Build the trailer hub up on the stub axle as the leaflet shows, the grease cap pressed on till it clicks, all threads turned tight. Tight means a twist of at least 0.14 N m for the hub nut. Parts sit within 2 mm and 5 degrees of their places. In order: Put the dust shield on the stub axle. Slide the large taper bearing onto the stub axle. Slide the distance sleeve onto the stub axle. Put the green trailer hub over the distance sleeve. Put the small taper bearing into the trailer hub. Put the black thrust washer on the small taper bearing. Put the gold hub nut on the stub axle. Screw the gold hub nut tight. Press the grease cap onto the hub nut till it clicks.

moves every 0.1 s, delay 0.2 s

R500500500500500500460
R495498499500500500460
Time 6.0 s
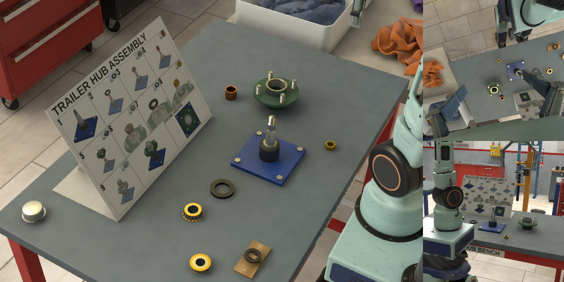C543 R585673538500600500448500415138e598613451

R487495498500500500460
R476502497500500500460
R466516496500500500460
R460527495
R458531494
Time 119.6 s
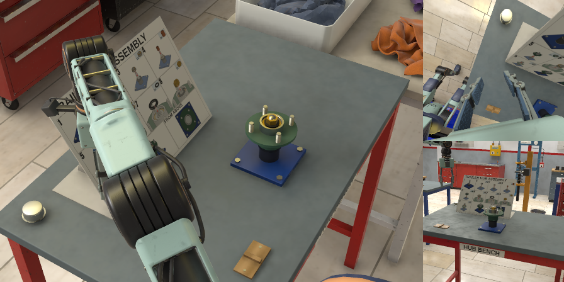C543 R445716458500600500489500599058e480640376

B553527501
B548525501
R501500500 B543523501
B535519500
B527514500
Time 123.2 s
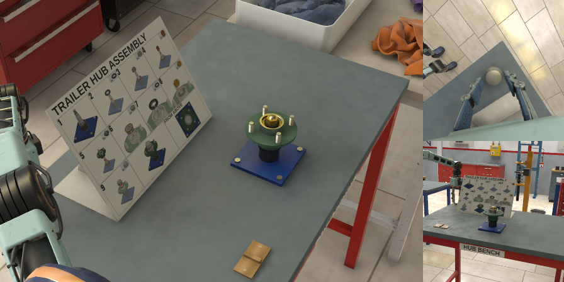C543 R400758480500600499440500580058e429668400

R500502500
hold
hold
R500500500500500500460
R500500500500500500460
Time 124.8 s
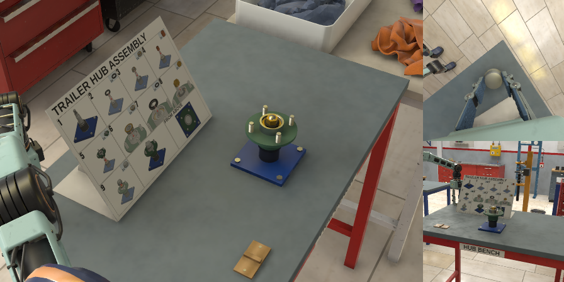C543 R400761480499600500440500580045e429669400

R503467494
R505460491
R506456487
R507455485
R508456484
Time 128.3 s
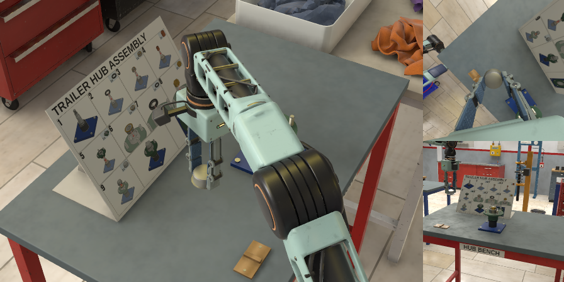C543 R497716462499600500441500580045e525641379

B501496500
B501491499
B500485499
B500480499
B500476499
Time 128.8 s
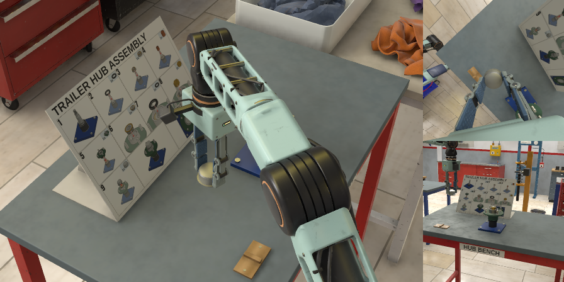C543 R500716464500600500441500581045e528641381

B501473499
B501470499
B501468499
B501466499
B501464499
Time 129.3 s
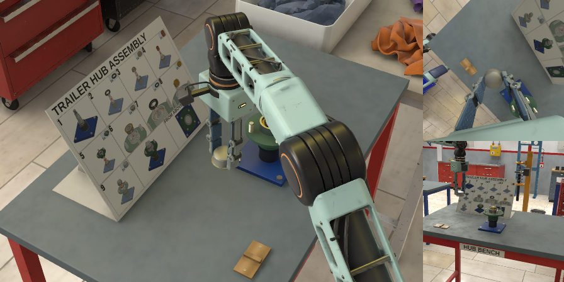C543 R508716477500600500441500581045e535641393

B501463499
B501463498
B501464498
B501465499
B502467499
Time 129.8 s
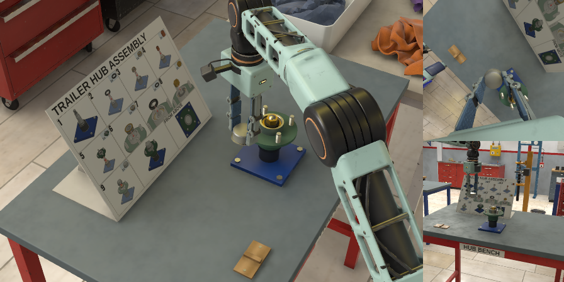C543 R519716495499600499442500581045e545642410

B502469499
B501473499
B500476499
B500480499
B501483499
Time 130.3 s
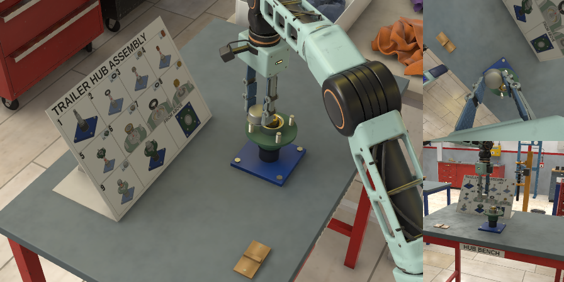C543 R527716510499600499442500581045e554642426

B501488500
B500493500
hold
hold
hold
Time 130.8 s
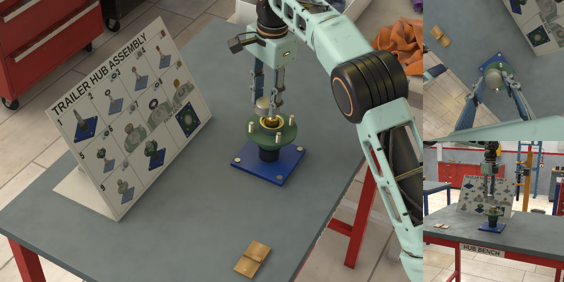C543 R531716516499600499442500581045e559642433

hold
hold
R505505507
R509509513500498500500
R509509512500492500500
R505505507501486500500
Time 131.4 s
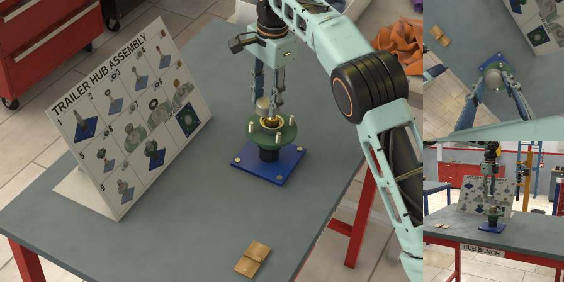C543 R532717516500600500442500581045e559642433

R503503504501484500500
R503503504501484500500
R504504505500486500500
R504503504500488500500
R502502503
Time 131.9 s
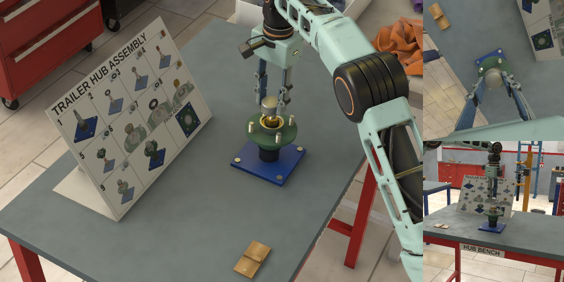C543 R535720521500600500424499565045e561645437

hold
R500500500500500500500
hold
R500501500
R500506501500500499500
R501511502
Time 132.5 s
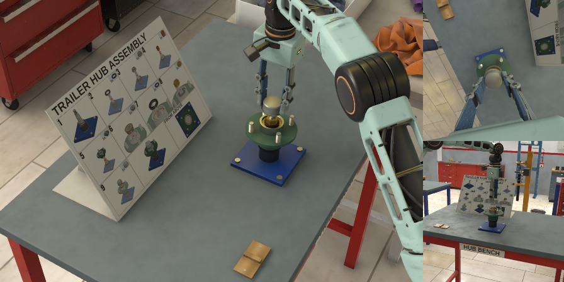C543 R536721522499600500418500557045e562646438

R500514502
R500514501
R500511500
R500508500
R500506500
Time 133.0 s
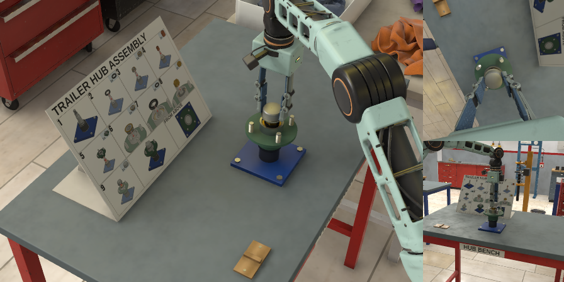C543 R536728523500600500418500557045e561647439

R500505500
R500504500
R500503500
R500503500
R500504500
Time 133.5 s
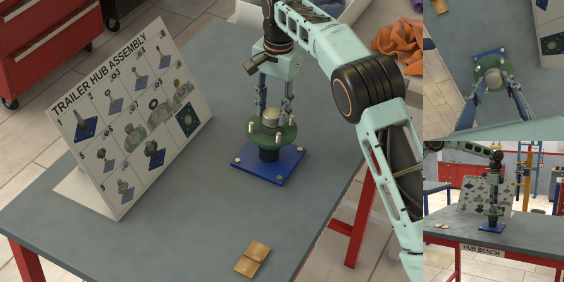C543 R536731523500600500418500557045e561648439

R500505500
R500506500
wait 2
R500507500
R500508500
R500508500
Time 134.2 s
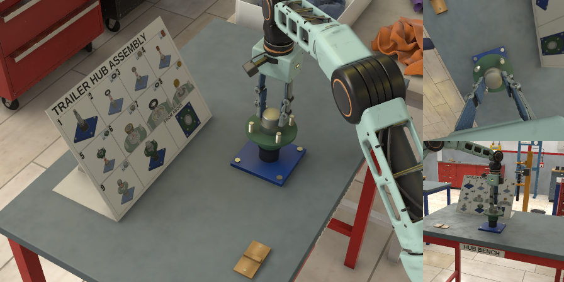C543 R536731523500600501418500557045e561648439

R500508500
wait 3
R500505500
R500502500
R500500500
R500498500
hold
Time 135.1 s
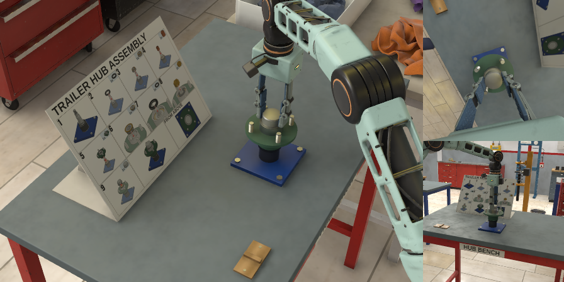C543 R536731523500600500418500557045e561648439

R500497500
hold
hold
R500500500
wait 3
R500500500500500500511
hold
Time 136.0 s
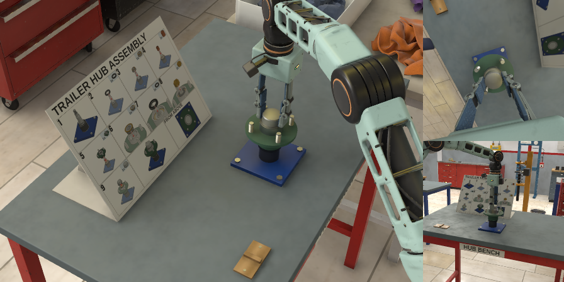C543 R536731523500600500418500557045e561648439

hold
hold
hold
hold
R500490499
R500479499
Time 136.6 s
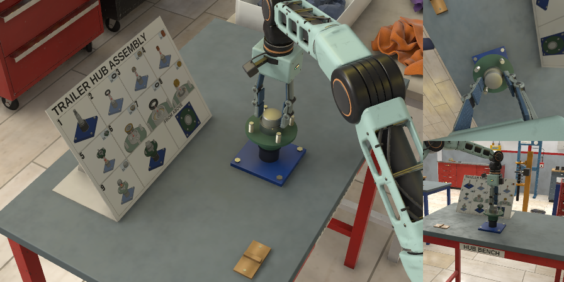C543 R536731523500600500418500557056e561648439

R500470500
R500468500
R500468500
R500470500
R500476500
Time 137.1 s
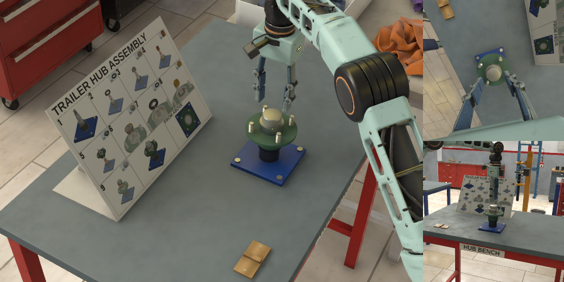C543 R536718523500600500418500557056e561646438

R500483500
R500492500
R500498500
hold
hold
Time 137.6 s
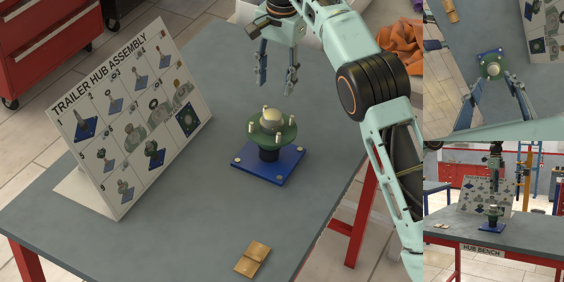C543 R536708523500600500418500557056e562646439

hold
hold
hold
hold
hold
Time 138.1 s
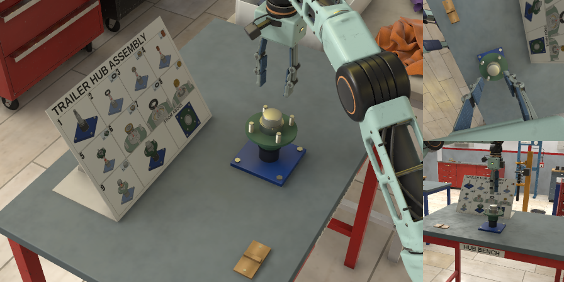C543 R536708523500600500418500557056e562646439

hold
hold
hold
hold
hold
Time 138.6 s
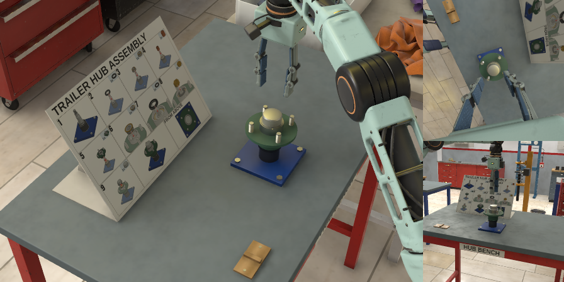C543 R536708523500600500418500557056e562646439

done
